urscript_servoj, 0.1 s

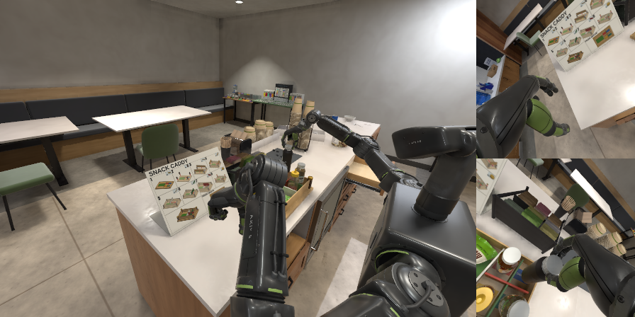R joints 104 58 -81 66 82 -76 9, 599 -444 464, 0 0 -100, 100 -2 0, 34, tips 15 22 124, 24 71 126, 6 71 125, -10 43 56, -22 42 51. L joints 109 68 -70 118 85 -96 48, 423 288 502, 0 1 -100, -100 0 0, 71, tips 15 -4 125, 24 -90 125, 7 -90 125, -10 -41 66, -22 -39 59. Torso joints 442. Base. Camera 154 604 888, 56 -71 -43, -78 -63 4
servoj([1.8206, 1.0043, -1.4092, 1.1474, 1.4367, -1.3260, 0.1545]) # right
rq_move(165) # right
set_thumb([0.015, 0.022, 0.124]) # right
set_index([0.024, 0.071, 0.126]) # right
set_middle([0.006, 0.071, 0.125]) # right
set_ring([-0.010, 0.043, 0.056]) # right
set_little([-0.022, 0.042, 0.051]) # right
servoj([1.8938, 1.1893, -1.2146, 2.0555, 1.4887, -1.6788, 0.8322]) # left
rq_move(67) # left
set_thumb([0.015, -0.004, 0.125]) # left
set_index([0.024, -0.090, 0.125]) # left
set_middle([0.007, -0.090, 0.125]) # left
set_ring([-0.010, -0.041, 0.066]) # left
set_little([-0.022, -0.039, 0.059]) # left
set_torso([0.442])
set_base([0.000, 0.000, 0.0000])

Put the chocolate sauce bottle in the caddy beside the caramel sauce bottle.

servoj([1.8227, 1.0035, -1.4087, 1.1467, 1.4365, -1.3283, 0.1543]) # right
rq_move(204) # right
set_thumb([0.019, 0.055, 0.112]) # right
set_index([0.022, 0.052, 0.120]) # right
set_middle([0.006, 0.055, 0.119]) # right
set_ring([-0.010, 0.044, 0.056]) # right
servoj([1.8937, 1.1902, -1.2144, 2.0561, 1.4890, -1.6785, 0.8320]) # left
set_index([0.023, -0.091, 0.125]) # left
set_middle([0.006, -0.090, 0.125]) # left
set_ring([-0.010, -0.041, 0.065]) # left
set_little([-0.021, -0.039, 0.060]) # left
set_base([0.000, 0.000, 0.0003])
